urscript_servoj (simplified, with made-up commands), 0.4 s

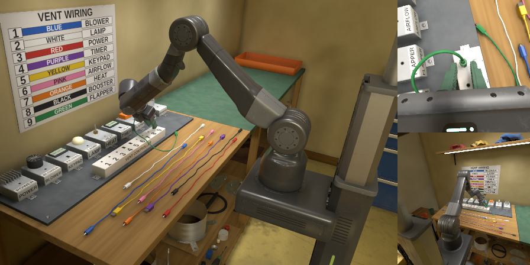R joints -2 62 72 -40 62 126, 652 -154 76, -10 -57 -81, -99 16 0, 23. Torso joints 503. Base. Camera -54 988 695, 35 -83 -43, -90 -42 7
servoj([-0.0389, 1.0740, 1.2526, -0.7024, 1.0816, 2.1983])
rq_move(201)
set_torso([0.503])
set_base([0.000, 0.000, 0.0000])

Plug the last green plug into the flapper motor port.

servoj([-0.1026, 0.9925, 1.2084, -0.6408, 1.2172, 2.1260])
set_base([0.000, 0.000, 0.0004])
